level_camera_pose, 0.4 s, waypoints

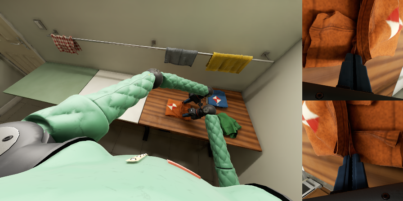R 283 782 405, -58 78 23, 78 62 -12, 3. L 320 781 548, -62 78 6, -75 -61 25, 2. Base. Camera 827, 0 81 59, 100 0 0
R571695351442578523578562488003 L580695387438578506425439525002 B500500500

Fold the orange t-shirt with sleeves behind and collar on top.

R576697349439575523575565489001 L585697386435575508428435525001
